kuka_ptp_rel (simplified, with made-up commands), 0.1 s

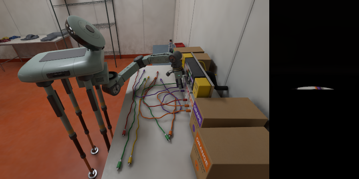R joints -44 101 70 99 -96 -99 -42, 756 -70 70, 21 -5 -98, -27 -96 -1, 24. Torso joints 542. Base. Camera 302 -917 682, 9 82 -56, 98 -16 -8

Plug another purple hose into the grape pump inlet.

PTP_REL {A1 -0.30, A2 0.24, A3 -0.64, A4 0.51, A5 -0.50, A6 -0.40, A7 0.06}
GRIP(27.6)
